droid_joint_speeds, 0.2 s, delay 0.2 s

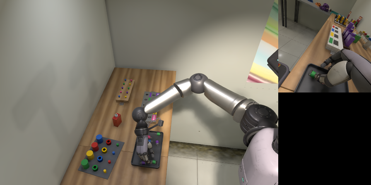R joints 93 49 71 87 -41 -65 -51, 452 -99 42, -41 9 -91, 21 98 0, 9, tips 13 24 104, 13 55 105, 6 36 61, -9 34 55. Torso joints 757. Base. Camera 360 412 889, 18 -73 -66, -98 -18 -6

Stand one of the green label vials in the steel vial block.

[-0.04, -0.02, -0.03, -0.02, 0.00, 0.05, -0.05, 0.92, 0.000, 0.004, 0.004, 0.001, 0.000, 0.004, 0.000, 0.000, 0.000, 0.001, 0.000, 0.000, 0.000, 0.000, 0.000, 0.00]
